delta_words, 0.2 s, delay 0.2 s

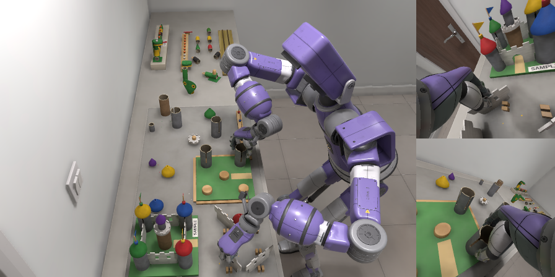R 118 1044 1008, -3 100 -1, -68 -2 73, 56, tips 15 11 124, 24 82 126, 6 82 125, -10 40 64. L 51 1069 569, 0 100 0, 81 0 59, 0, tips 15 -37 125, 24 -52 126, 6 -52 127, -10 -40 66. Base. Camera 1976, -1 69 72, 100 2 0

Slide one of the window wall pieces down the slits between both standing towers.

R up 3 open 1t500499500i500500500m500500500r500500501 L up 3 open 1t501490496i499504498m499504497r500500495 B500500500
